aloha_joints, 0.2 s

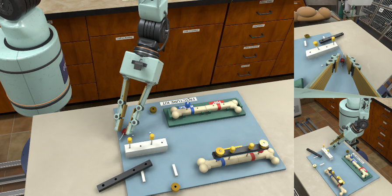R joints 30 43 134 -84 46 -4, 369 -472 43, -39 -59 -70, -84 55 0, 29. Torso joints 221. Base. Camera 330 -1070 775, 13 69 -71, 98 -18 1
[0.523, 0.750, 2.340, -1.459, 0.795, -0.075, 0.16, 0.221, 0.000, 0.000, 0.000]

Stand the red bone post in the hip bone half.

[0.524, 0.760, 2.341, -1.473, 0.792, -0.059, 0.16, 0.221, 0.000, 0.000, 0.000]
